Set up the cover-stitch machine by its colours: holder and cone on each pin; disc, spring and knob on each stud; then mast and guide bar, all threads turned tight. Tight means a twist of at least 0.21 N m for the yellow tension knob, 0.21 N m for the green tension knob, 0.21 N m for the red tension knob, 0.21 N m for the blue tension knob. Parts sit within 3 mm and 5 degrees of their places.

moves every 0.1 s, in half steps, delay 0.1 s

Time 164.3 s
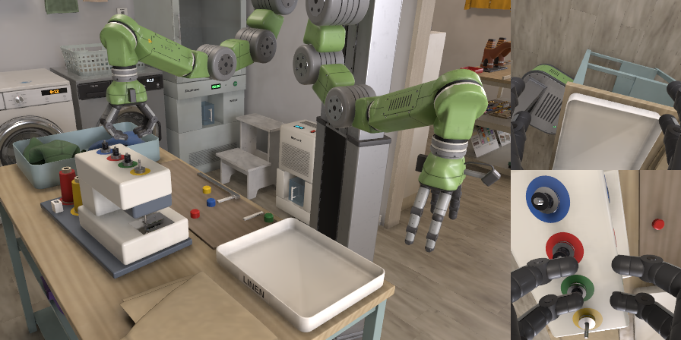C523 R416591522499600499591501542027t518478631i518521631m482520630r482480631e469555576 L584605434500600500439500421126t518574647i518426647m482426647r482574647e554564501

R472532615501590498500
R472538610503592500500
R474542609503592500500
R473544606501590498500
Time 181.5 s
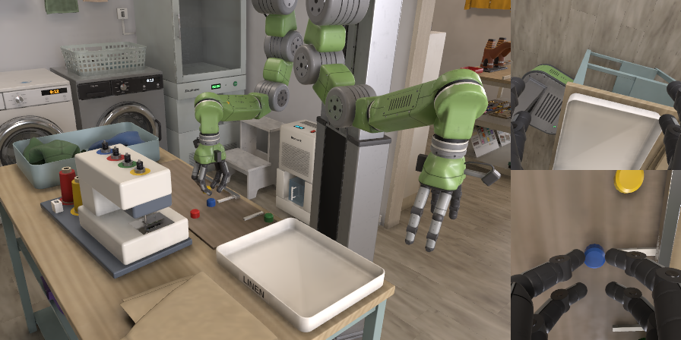C523 R464644555500600500580500560018t518483647i518517647m482517647r482483647e512586616 L584605434500600500439500421126t518574647i518426647m482426647r482574647e554564501

Re502462504
R500500503
hold
R500508503
R500522503
R500532503
R500538503
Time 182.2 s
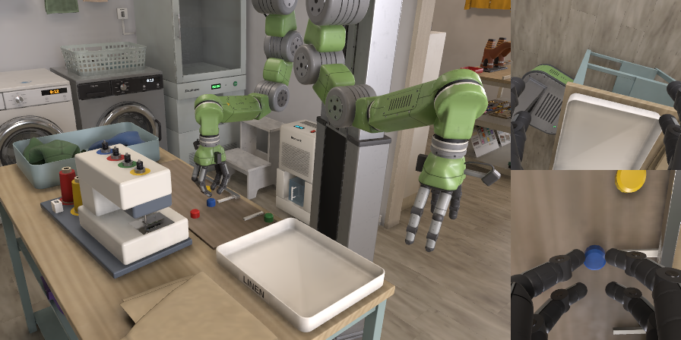C523 R464648556501600500580499560018t518483647i518517647m482517647r482483647e512587616 L584605434500600500439500421126t518574647i518426647m482426647r482574647e554564501

R500536500
R500526500
R500514503
R500506503
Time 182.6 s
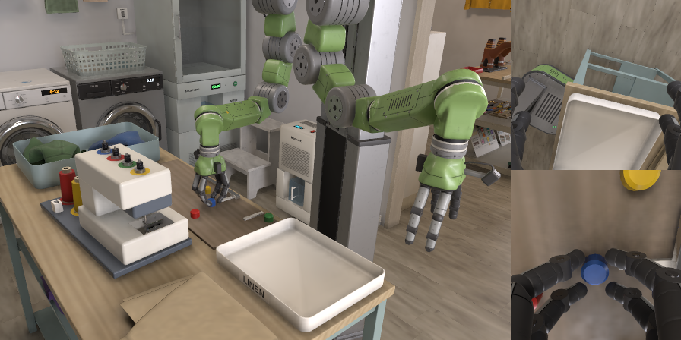C523 R464654555501600500580499560018t518483647i518517647m482517647r482483647e511587616 L584605434500600500439500421126t518574647i518426647m482426647r482574647e554564501

hold
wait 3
R499500502
R499502502
hold
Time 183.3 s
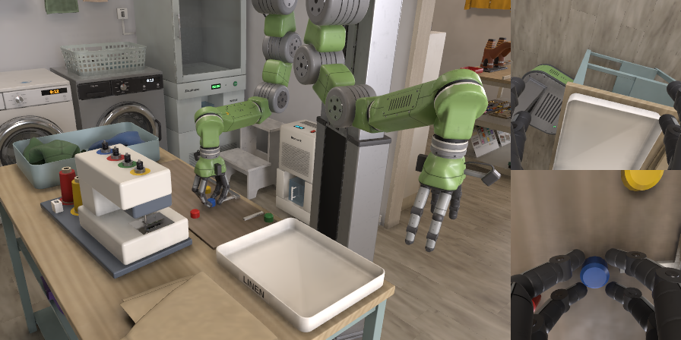C523 R464655555500600500580500560018t518483647i518517647m482517647r482483647e511587616 L584605434500600500439500421126t518574647i518426647m482426647r482574647e554564501

hold
hold
Rt500506500i500495500m500495500r500505500
hold
Rt500506500i500494500m500494500r500505500
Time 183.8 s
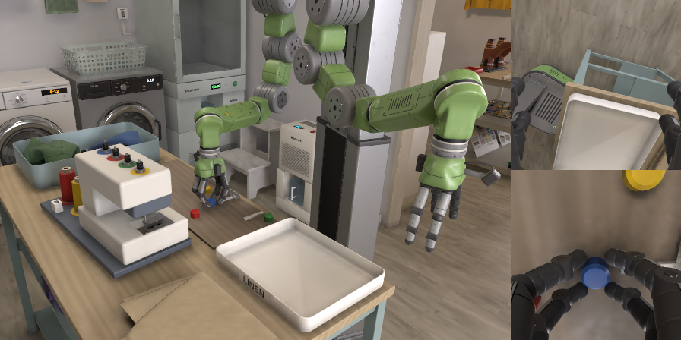C523 R464655555500600500580500560013t518486647i518515647m482515647r482485647e511587616 L584605434500600500439500421126t518574647i518426647m482426647r482574647e554564501

Rt500506500i500494500m500494500r500505500
Rt500506500i500494500m500494500r500505500
Rt500504500i500494500m500499500r500505500
Rt500500499i500495499r500506499
